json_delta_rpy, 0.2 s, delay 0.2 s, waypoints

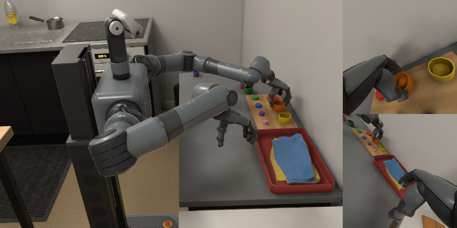R 426 -190 179, -1 0 -100, 95 32 -1, 79, tips 16 -1 124, 28 95 125, 6 95 124, -17 95 121. L 705 262 47, -1 0 -100, -97 -24 1, 48, tips 16 -12 123, 26 -77 125, 6 -75 124, -14 -43 57. Base. Camera 268 -1098 829, -4 86 -51, 100 1 -7

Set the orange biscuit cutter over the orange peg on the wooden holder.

{"right": {"position": {"x": -0.1, "y": 0.3, "z": 0.1}, "rotation": {"roll": 0.0, "pitch": -0.2, "yaw": -0.5}, "grip": 0.82, "thumb": {"thumb_x": 0.3, "thumb_y": 0.9, "thumb_z": 0.1}, "index": {"index_x": -0.1, "index_y": 0.2, "index_z": 0.0}, "middle": {"middle_x": 0.0, "middle_y": 0.2, "middle_z": 0.0}, "ring": {"ring_x": 0.1, "ring_y": -0.2, "ring_z": 0.0}}, "left": {"position": {"x": 0.7, "y": 0.2, "z": -4.9}, "grip": 0.35, "thumb": {"thumb_x": 0.7, "thumb_y": -11.0, "thumb_z": -0.9}, "index": {"index_x": -0.9, "index_y": 6.3, "index_z": -1.4}, "middle": {"middle_x": 0.0, "middle_y": 5.4, "middle_z": -1.5}, "ring": {"ring_x": 0.1, "ring_y": 0.0, "ring_z": -0.1}}, "base": {"forward": -0.3, "left": 0.0, "turn_left": 0.0}}
